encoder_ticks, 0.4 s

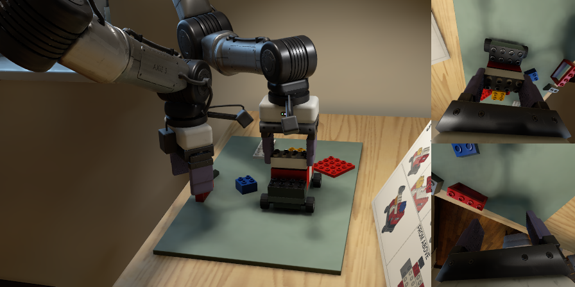R joints 63 36 -116 112 50 -64 40, 335 -146 83, 0 0 -100, 78 -62 0, 80. L joints 24 -10 -35 74 6 -99 -42, 477 -43 101, 1 0 -100, -98 -20 0, 63. Torso joints 496. Base. Camera 842 -959 537, -45 81 -38, 88 47 -6
2761,2456,734,3327,2613,1318,2501,80,2323,1931,1651,2889,2113,919,1575,63,496,0,0,2048

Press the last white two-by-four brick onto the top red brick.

2761,2456,734,3328,2613,1318,2502,80,2319,1935,1650,2875,2113,937,1573,50,496,0,0,2048
